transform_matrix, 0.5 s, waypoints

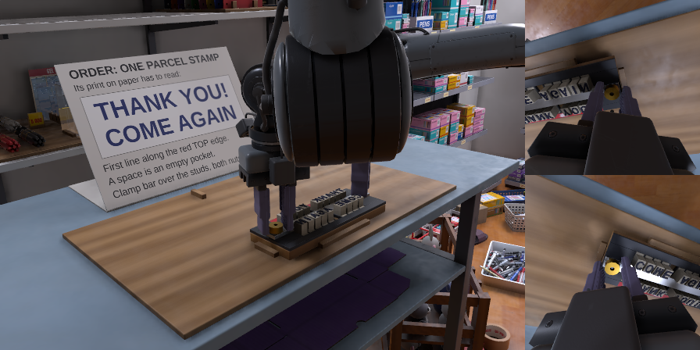R 225 -117 852, 0 0 -100, -50 87 0, 28. L 232 97 852, 0 0 -100, 44 90 0, 28. Base. Camera -245 574 1177, 68 -65 -34, -70 -72 -3
right matrix: -0.869 -0.496 0.001 0.225 -0.496 0.869 0.001 -0.117 -0.001 0.000 -1.000 0.852; gripper: 0.028
left matrix: -0.899 0.438 0.001 0.232 0.438 0.899 -0.002 0.097 -0.002 -0.001 -1.000 0.852; gripper: 0.028
base: 0.000 0.000 0.000

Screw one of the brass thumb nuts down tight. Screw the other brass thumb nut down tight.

right matrix: -0.755 -0.655 0.000 0.225 -0.655 0.755 -0.001 -0.117 0.000 0.000 -1.000 0.852; gripper: 0.000
left matrix: -0.966 0.258 0.001 0.232 0.258 0.966 -0.001 0.096 -0.001 -0.001 -1.000 0.852; gripper: 0.000
